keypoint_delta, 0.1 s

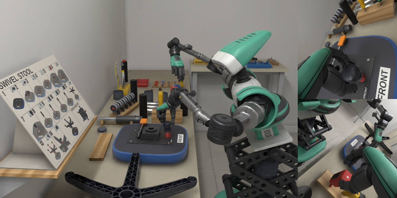R 178 498 1852, 1 100 2, 16 2 -99, 41, tips 15 19 125, 24 74 125, 6 75 126, -10 40 66, -22 39 60. L 83 632 1478, -1 100 4, 56 4 -82, 56, tips 15 -11 124, 23 -83 125, 7 -83 125, -10 -40 64, -22 -39 59. Base. Camera 777, -1 32 95, 100 2 0

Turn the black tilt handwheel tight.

R500501500501499496499499505t500500500i500500500r500501500l500500500 L501500501525500519475501480t500500500i500500500m500500500r500500502l501501501 B500500500
